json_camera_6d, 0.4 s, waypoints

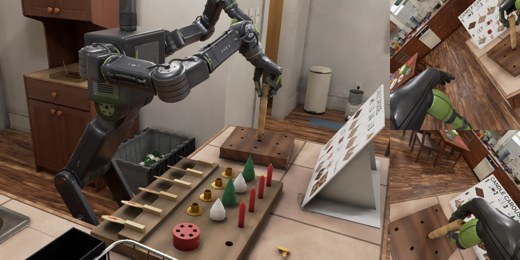R 233 -122 1270, -4 92 38, 98 -4 18, 14, tips 15 30 124, 23 60 125, 6 58 125, -10 43 56, -22 42 51. L 187 -355 1565, -3 93 37, -91 -18 37, 96, tips 15 12 123, 21 -106 124, 4 -106 125, -13 -107 122, -28 -104 102. Base. Camera 563, 3 -93 -37
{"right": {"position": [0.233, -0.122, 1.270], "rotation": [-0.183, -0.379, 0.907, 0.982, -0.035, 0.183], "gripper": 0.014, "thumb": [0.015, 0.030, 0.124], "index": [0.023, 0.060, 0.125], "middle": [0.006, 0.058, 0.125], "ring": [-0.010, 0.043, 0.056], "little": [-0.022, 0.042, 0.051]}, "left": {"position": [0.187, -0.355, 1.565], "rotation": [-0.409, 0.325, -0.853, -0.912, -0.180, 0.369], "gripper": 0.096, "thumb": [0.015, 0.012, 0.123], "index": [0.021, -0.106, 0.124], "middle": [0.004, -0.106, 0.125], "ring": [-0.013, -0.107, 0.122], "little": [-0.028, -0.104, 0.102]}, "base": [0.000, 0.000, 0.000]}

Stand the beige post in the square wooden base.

{"right": {"position": [0.232, -0.118, 1.271], "rotation": [-0.183, -0.380, 0.907, 0.982, -0.035, 0.183], "gripper": 0.000, "thumb": [0.016, 0.049, 0.118], "index": [0.022, 0.052, 0.123], "middle": [0.006, 0.047, 0.120], "ring": [-0.010, 0.043, 0.055], "little": [-0.022, 0.042, 0.051]}, "left": {"position": [0.188, -0.355, 1.566], "rotation": [-0.409, 0.325, -0.853, -0.912, -0.179, 0.369], "gripper": 0.096, "thumb": [0.015, 0.012, 0.123], "index": [0.021, -0.106, 0.124], "middle": [0.004, -0.106, 0.125], "ring": [-0.013, -0.107, 0.122], "little": [-0.028, -0.104, 0.102]}, "base": [0.000, 0.000, 0.000]}
